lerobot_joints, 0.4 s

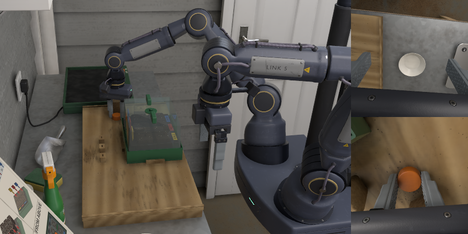R joints 26 40 11 70 -29 67 106, 542 -417 54, 0 0 -100, 92 -39 0, 33. L joints -26 3 -10 93 -19 90 18, 375 215 289, 0 0 -100, 0 100 0, 110. Torso joints 522. Camera 640 1012 822, -19 -86 -48, -98 20 4
{"right_j1.pos": 26.0, "right_j2.pos": 40.3, "right_j3.pos": 10.9, "right_j4.pos": 69.9, "right_j5.pos": -28.8, "right_j6.pos": 66.5, "right_j7.pos": 105.8, "right_grip.pos": 30, "left_j1.pos": -26.2, "left_j2.pos": 3.0, "left_j3.pos": -9.5, "left_j4.pos": 93.1, "left_j5.pos": -18.7, "left_j6.pos": 89.9, "left_j7.pos": 17.6, "left_grip.pos": 100, "t1.pos": 522.3}

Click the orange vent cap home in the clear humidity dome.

{"right_j1.pos": 23.4, "right_j2.pos": 35.5, "right_j3.pos": 11.1, "right_j4.pos": 65.6, "right_j5.pos": -26.8, "right_j6.pos": 75.6, "right_j7.pos": 104.4, "right_grip.pos": 0, "left_j1.pos": -26.2, "left_j2.pos": 3.0, "left_j3.pos": -9.5, "left_j4.pos": 93.1, "left_j5.pos": -18.7, "left_j6.pos": 89.9, "left_j7.pos": 17.7, "left_grip.pos": 100, "t1.pos": 522.3}
